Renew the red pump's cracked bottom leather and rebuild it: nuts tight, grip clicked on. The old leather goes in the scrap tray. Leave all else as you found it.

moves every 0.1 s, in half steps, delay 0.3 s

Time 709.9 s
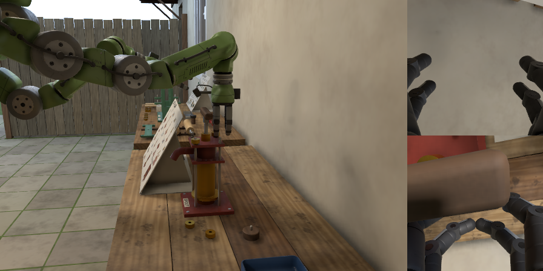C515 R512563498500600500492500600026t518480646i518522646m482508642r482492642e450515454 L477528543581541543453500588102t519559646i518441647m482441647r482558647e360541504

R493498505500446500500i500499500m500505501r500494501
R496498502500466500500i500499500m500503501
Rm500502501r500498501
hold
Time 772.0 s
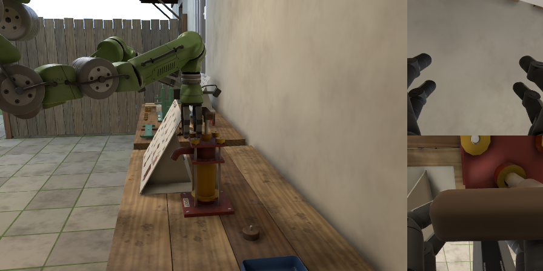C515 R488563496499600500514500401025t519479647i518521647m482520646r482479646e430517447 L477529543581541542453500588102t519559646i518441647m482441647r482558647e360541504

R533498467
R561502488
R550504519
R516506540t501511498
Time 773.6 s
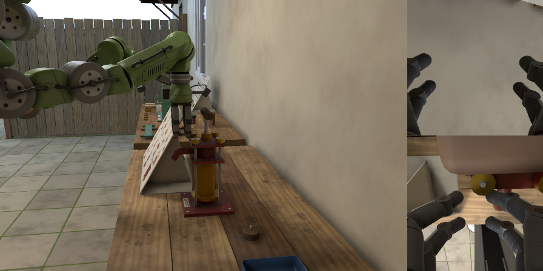C515 R480563496500600500514500401025t519479646i518521647m482520646r482479646e425520445 L477528543581541542453500588102t519559646i518441647m482441647r482558647e360541504

hold
hold
hold
R502498476
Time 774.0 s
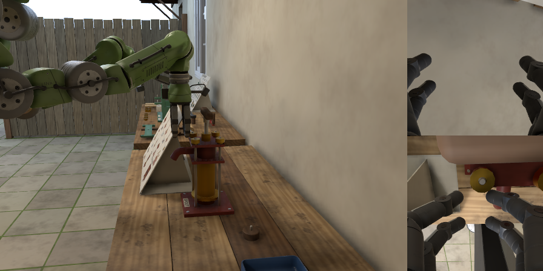C515 R480563496500600500514500401025t519479646i518521647m482520646r482479646e425520445 L476528543581541543453500588102t519559646i518441647m482441647r482558647e360541504

R512498457
R538498461
R556500485
R545500518
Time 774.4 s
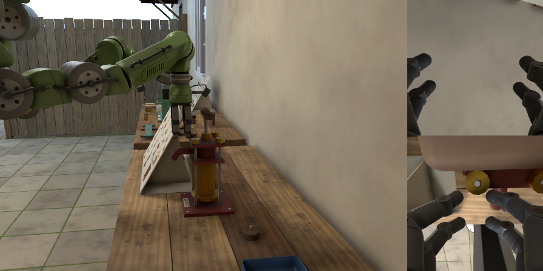C515 R481563492500600500514500401025t519479646i518521647m482520646r482479646e425520443 L476528543581541542453500588102t519559646i518441647m482441647r482558647e360541504

R514502540t502512498
R471500529t501510498
R442498503t500502500
R450496473t500499500
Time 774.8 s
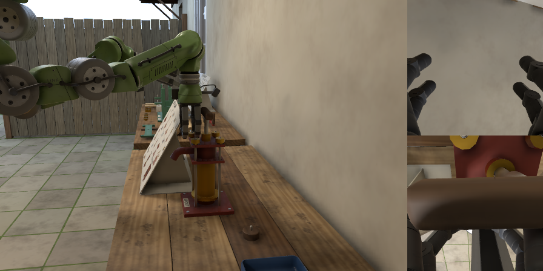C515 R488563495500600500515500401026t518478647i518521647m482520646r482479646e430518447 L476528543581541542453500588102t519559646i518441647m482441647r482558647e360541504

R484494458
R531498465
R559502487
R550502519
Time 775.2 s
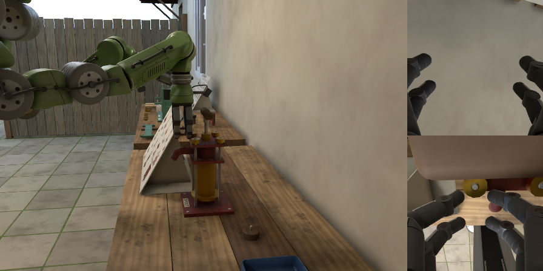C515 R481563493501600500514500401025t519480646i518522647m482520646r482479646e425520444 L477528543581541542453500589102t519559646i518441647m482441647r482558647e360541504

R520502540t502510498
R471502529t501509498
R442498501t500502500
R450496473t500499500
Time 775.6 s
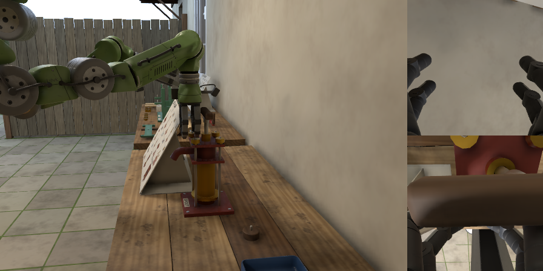C515 R488563494500600500515500401028t518477647i518521647m482520646r482479646e430518445 L476528543581541543453500588102t519559646i518441647m482441647r482558647e360541504

R484494458
R531496465
R559502487
R550502521
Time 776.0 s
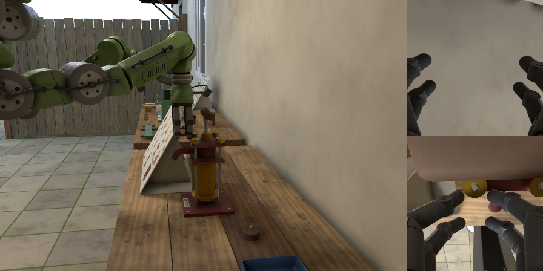C515 R481563493501600500514500401025t519480646i518521647m482520646r482479646e425520444 L476528542581541542453500588102t519559646i518441647m482441647r482558647e360541504

R524502540t502509499
R477504530t501509498
R444498501t500502500
R450496471502490500500t500499500
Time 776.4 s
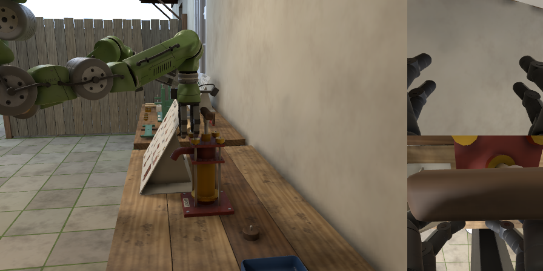C515 R487563495500600500515500401027t518478647i518521647m482520646r482479646e430518447 L476528543581541543453500588102t519559646i518441647m482441647r482558647e360541504

R480494458500478500500
R514496479500474500500
R531500511500472500500
R531502517500472500500
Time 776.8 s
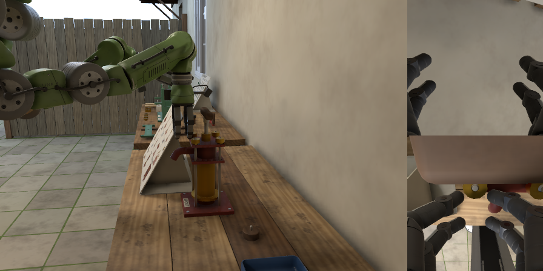C515 R481563493500600500519500402026t518480646i518521647m482520646r482479646e425520444 L477528542581541542453500588102t519559646i518441647m482441647r482558647e360541504

R516502505500474500500
R500500496500484500500
hold
Ri500501500
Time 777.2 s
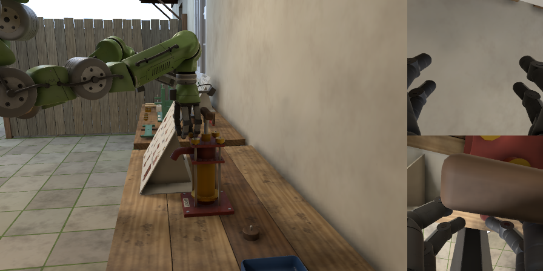C515 R486563494500600500538500408026t518479647i518521647m482520646r482479646e428518445 L477529543581541543453500588102t519559646i518441647m482441647r482558647e360541504

hold
hold
R502500500
hold
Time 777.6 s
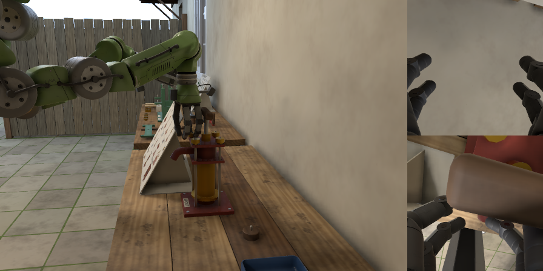C515 R485563493500600500542500409026t518479647i518521647m482520646r482479646e428517444 L476528543581541543453500588102t519559646i518441647m482441647r482558647e360541504

hold
R496498498500502500500t500502500i500498500m500498500r500501500
R494498497500504500500t500505500i500495500m500496500r500504500
Rt501500500m500496500
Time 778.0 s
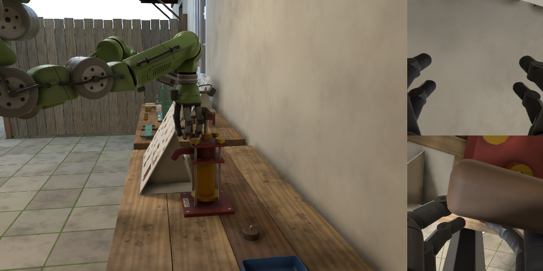C515 R486563493500600500542500409027t518479647i518521647m482520646r482479646e428517445 L477528543581541542453500588102t519559646i518441647m482441647r482558647e360541504

R498498498500504500500t500499500i500499500m500496500r500504500
Rm500496500r500504500
Rm500496500r500504500
R496498498500502500500t500502499i500498499m500499500r500501500
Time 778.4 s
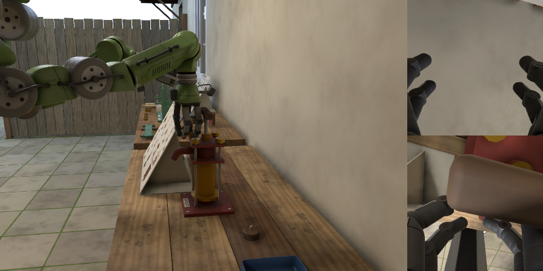C515 R485563493500600500541500409024t519479647i518519647m482517646r482483646e428517445 L476528543581541542453500588102t519559646i518441647m482441647r482558647e360541504

R496498498500506500500t500516494i500477491m500481491r500519491
R496498502500518498500t500530485i500459476m500464476r500536476
R496498504500532498500t500538477i500450463m500457465r500543465
R496498504502540500500m500463470r500537470
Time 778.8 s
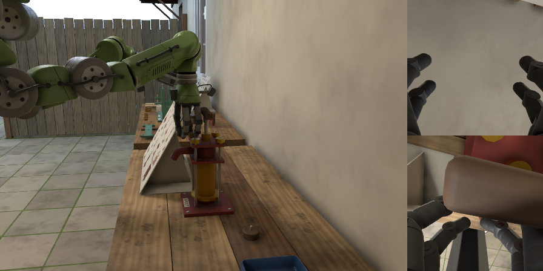C515 R485563493500600500539500408024t518479647i518519647m482513646r482486646e428517445 L476528543581541543453500588102t519559646i518441647m482441647r482558647e360541504

R496498504502540500500i500451463r500537471
R491496505500540500500
R489496505500538500500t500535479
R490496503500526500500
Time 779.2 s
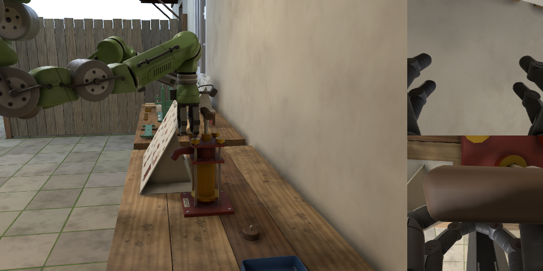C515 R486563494500600500517500401017t518483645i518516646m482504641r482495641e428518445 L477528543581541542453500588102t519559646i518441647m482441647r482558647e360541504

hold
hold
hold
hold
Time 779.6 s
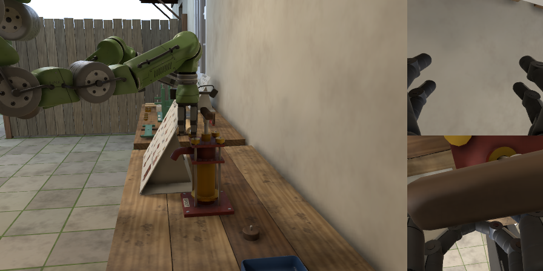C515 R486563495500600499496500400017t518483645i518516646m482504641r482495641e428520446 L477528543581541542453500588102t519559646i518441647m482441647r482558647e360541504

hold
hold
hold
hold
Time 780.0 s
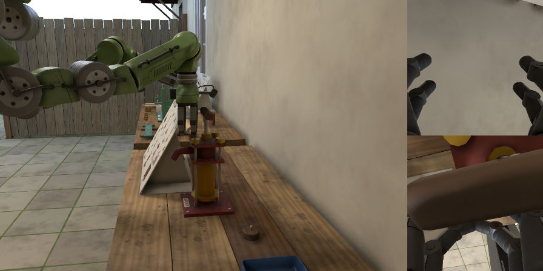C515 R486563495501600500496500400017t518483645i518516646m482504641r482495641e428520446 L477528543581541542453500588102t519559646i518441647m482441647r482558647e360541504

Rt500534481i500453465m500464472r500535473
R490496499502498500500t500517493i500474487m500481489r500519489
Rt500499500i500499500m500499500r500501500
R492496499500496500500i500501500m500501500r500499500
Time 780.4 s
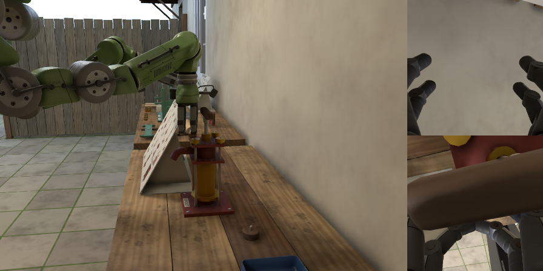C515 R486563495501600500496500400017t518483645i518516646m482504641r482495641e428520446 L477528543581541543453500588102t519559646i518441647m482441647r482558647e360541504

R492498499500492502500t500499500i500501500m500501500
R494498497500480502500t500499499i500501499m500501499r500499499
R497500494500466500500t500498499i500501499m500502499r500498499
R499500492500460500500t500495500i500505499m500511502r500489502
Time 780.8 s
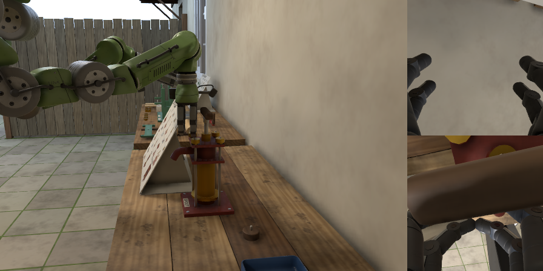C515 R485563495500600500499500400023t518480646i518519647m482507643r482493642e428519446 L476528543581541543453500588102t519559646i518441647m482441647r482558647e360541504

R499498492500458500500t500494501i500505500m500514504r500486504
R501498492500458500500t500496502m500513504r500487504
R501500492500462500500t500500501m500508502
R501498494502476500500t500502500r500496501
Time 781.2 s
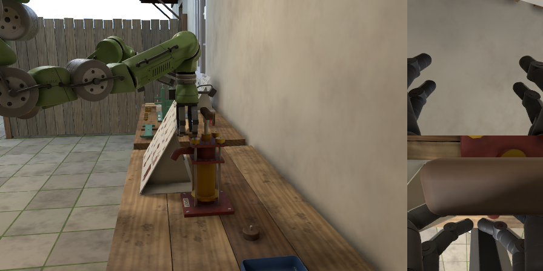C515 R485563494500600500521500402030t518476645i518522646m482513643r482487643e428518445 L476528543581541543453500588102t519559646i518441647m482441647r482558647e360541504

Rt500502500i500500501m500502501
hold
Ri500499500m500501500r500499500
hold
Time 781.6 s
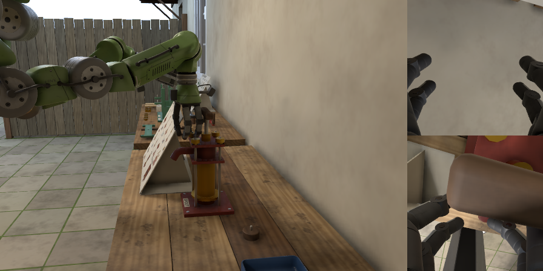C515 R485563493500600500543500410034t518475646i518525646m482523646r482477646e428517444 L476528543581541542453500588102t519559646i518441647m482441647r482558647e360541504

hold
R496498498
R494498497
hold
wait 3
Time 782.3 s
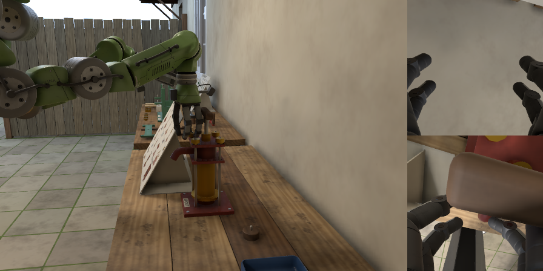C515 R485563493500600500542500409033t518475647i518524647m482524646r482476646e427517444 L476528543581541542453500588102t519559646i518441647m482441647r482558647e360541504

R498498498500502500500t500506500i500495500m500495500r500505500
R498498498500504500500t500511500i500489500m500489500r500510500
Rt500511500i500489500m500489500r500511500
R498500500500502500500t500504498i500494498m500495498r500505498
R498500498500504500500t500517491i500475487m500478489r500522489
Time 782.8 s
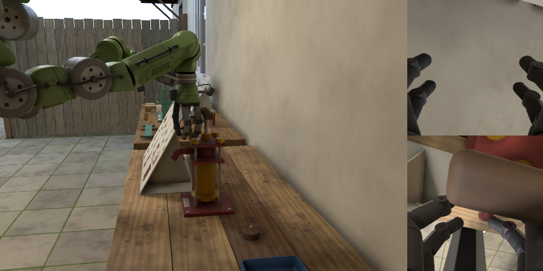C515 R485563493500600500541500409027t518479647i518522647m482522646r482478646e427517444 L476528543581541543453500588102t519559646i518441647m482441647r482558647e360541504

R498500498t500530482i500458472m500464475r500536475
R498498498500504500500t500535477i500452464m500462470r500538471
R498496500500506498500t500535478i500453466m500468475r500532476
R498496500500518498500t500537477i500451464m500466474r500534475
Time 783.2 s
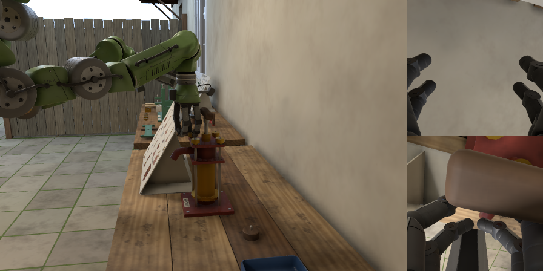C515 R485563493500600500539500408018t518483646i518517646m482505641r482495641e427518444 L476528543581541542453500588102t519559646i518441647m482441647r482558647e360541504

R496496502500532500500
R496496504500540500500
R498496504500538500500
R498496502500530500500
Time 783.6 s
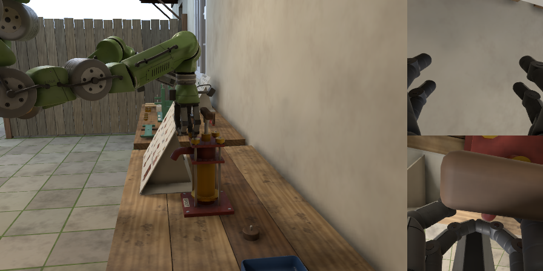C515 R485563494500600500531500405018t518484645i518517646m482505640r482496640e427518444 L476528543581541542453500588102t519559646i518441647m482441647r482558647e360541504

R496496500500522498500
R498496500500516498500
R498496500500514500500
R498496498502514500500
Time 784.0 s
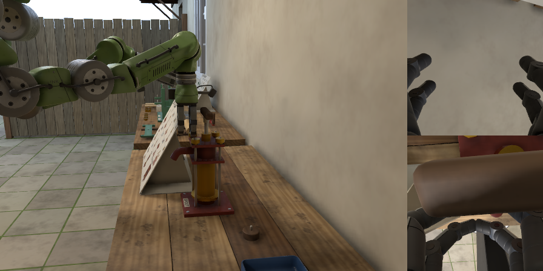C515 R485563495500600500508500400018t517484645i518517646m482505640r482496640e428519446 L476528543581541543453500588102t519559646i518441647m482441647r482558647e360541504

R498496498502514500500
R496496498500510500500
hold
hold
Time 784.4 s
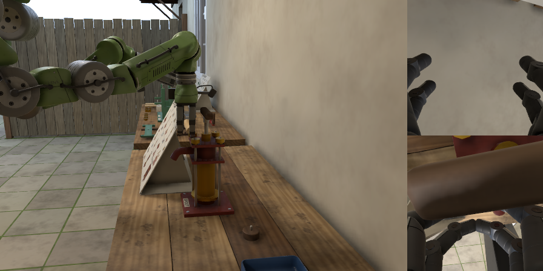C515 R485563495500600500498500400018t517484645i518517646m482505641r482496640e428520446 L476528543581541542453500588102t519559646i518441647m482441647r482558647e360541504

Rt502529485i499459476m500472482r500527482
R496494496500498498500t501510496i500484494m500490495r500510495
R496496496t500499500i500500501m500499500r500500501
R498498496500494500500i500501500m500501500r500499500
R498498496500482500500t500499499i500502499m500501499r500499499
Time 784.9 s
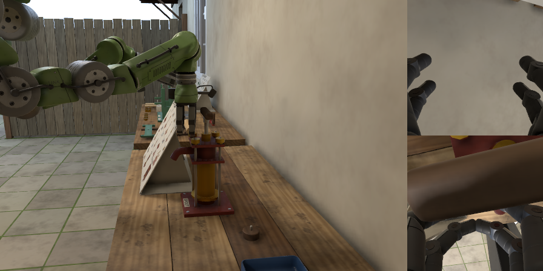C515 R485563495499600500497500400018t517483645i518517646m482505641r482496640e428519446 L477528543581541542453500588102t519559646i518441647m482441647r482558647e360541504

R499498492500468500500t500499499i500502499m500501499r500499499
R499500492500460500500t500496500i500504500m500507501r500493501
R499500492500458500500t501494501m500511504r500488504
R501498492500460500500m500513504r500487504
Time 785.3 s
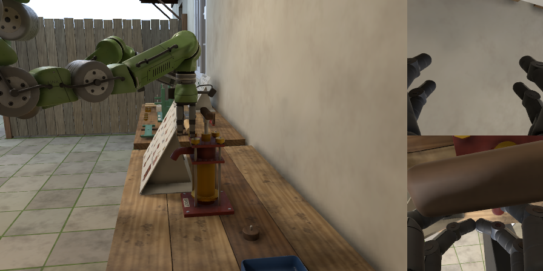C515 R484563495500600500504500400023t517480646i518520646m482507642r482493641e428519446 L476528543581541542453500588102t519559646i518441647m482441647r482558647e360541504

R501498490500462500500t501499500i500502500m500510503r500490503
R499498494502476500500t501501500m500507502r500493502
hold
hold
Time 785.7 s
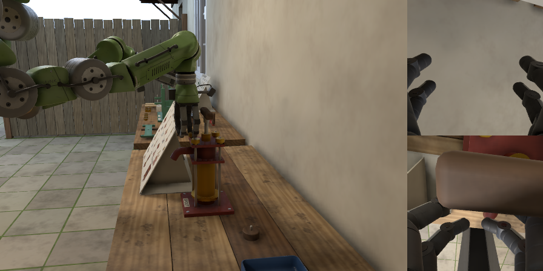C515 R485563494500600500532500405032t518475646i518523646m482517645r482483644e427518445 L476528543581541542453500588102t519559646i518441647m482441647r482558647e360541504

hold
hold
hold
Rt500502500i500498500m500498500r500502500
R498500498500504500500t500507500i500492500m500492500r500508500
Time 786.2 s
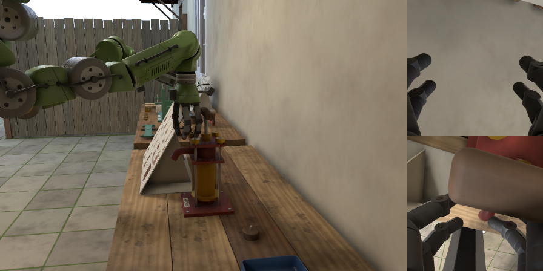C515 R485563493500600500542500409032t519476646i518524646m482524646r482476646e427517444 L476528543581541543453500588102t519559646i518441647m482441647r482558647e360541504

Rt500511500i500489500m500488500r500511500
R498498498500504500500t500503500i500498500m500498500r500502500
Rt500509496i500485494m500487494r500513494
R498500498500502500500t500524487i500465480m500469481r500531481
R498498498500504500500t500536477i500452465m500457467r500543467
R498496498500506498500m500467474r500533475
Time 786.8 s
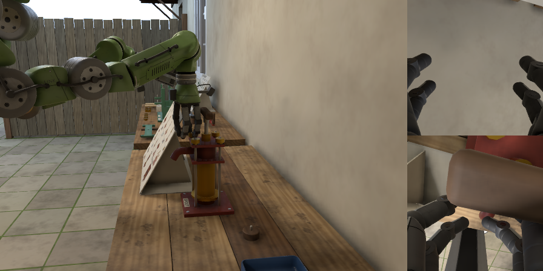C515 R485563493500600500540500408023t519481647i518520647m482516646r482484646e427517444 L476528543581541543453500588102t519559646i518441647m482441647r482558647e360541504

R498496500500518498500t499536478i500451465m500465474r500534475
R498496502500530500500m500466475
R498496504500538500500
R498496504500540500500
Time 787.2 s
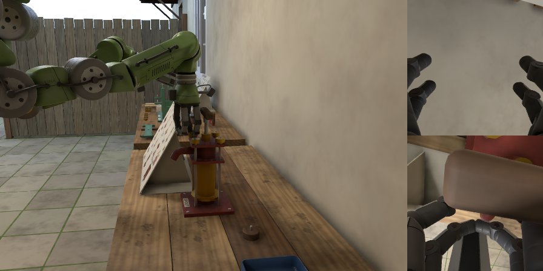C515 R485563493500600500537500407018t519483645i518517645m482505640r482495640e427518444 L477528543581541542453500588102t519559646i518441647m482441647r482558647e360541504

R498496504500542498500
R498496504500538498500
R498496502500524500500
hold
